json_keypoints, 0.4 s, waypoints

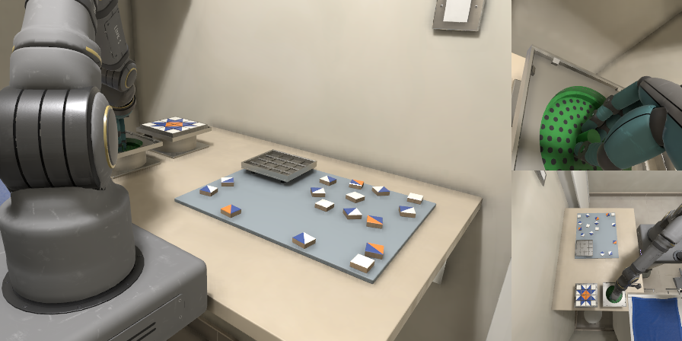R 385 397 44, 2 0 -100, 57 82 2, 8, tips 13 27 104, 18 49 105, 3 47 106. Base. Camera -129 -400 346, 74 57 -36, 62 -78 3
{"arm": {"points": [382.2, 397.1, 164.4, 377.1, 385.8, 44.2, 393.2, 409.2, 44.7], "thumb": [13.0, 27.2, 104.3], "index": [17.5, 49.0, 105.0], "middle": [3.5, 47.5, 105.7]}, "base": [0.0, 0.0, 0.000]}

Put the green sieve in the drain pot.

{"arm": {"points": [382.2, 396.2, 163.8, 375.7, 382.6, 43.5, 394.8, 410.6, 44.1], "thumb": [13.2, 24.0, 104.5], "index": [17.7, 52.3, 105.1], "middle": [3.3, 51.2, 105.9]}, "base": [0.1, 0.1, -0.001]}
